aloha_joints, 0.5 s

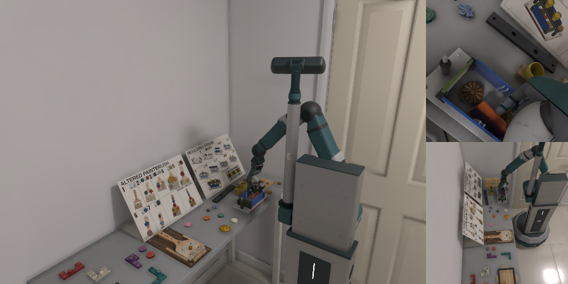R joints -87 20 119 35 0, 69 406 73, -3 -51 -86, 5 86 -51, 41, tips 16 9 125, 15 87 126, 6 44 73. Torso joints 614. Base. Camera -1192 -305 870, 74 59 -33, 62 -79 -3
[-1.512, 0.352, 2.070, 0.610, 0.000, 0.43, 0.016, 0.009, 0.125, 0.015, 0.087, 0.126, 0.006, 0.044, 0.073, 0.614, 0.000, 0.000, 0.000]

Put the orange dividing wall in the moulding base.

[-1.512, 0.373, 2.051, 0.607, 0.000, 0.35, 0.016, 0.014, 0.125, 0.015, 0.079, 0.126, 0.007, 0.044, 0.075, 0.614, 0.000, 0.000, 0.000]
